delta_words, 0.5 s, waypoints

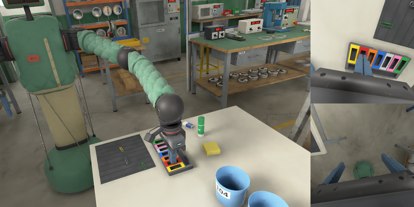R -576 312 584, 0 100 0, -91 0 -42, 110. L 21 514 558, 0 100 1, -36 -1 93, 1. Camera 539, -4 46 89, 100 8 0

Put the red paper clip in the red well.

R away 1 tipaway 0 L up 1 tipaway 0 open 9
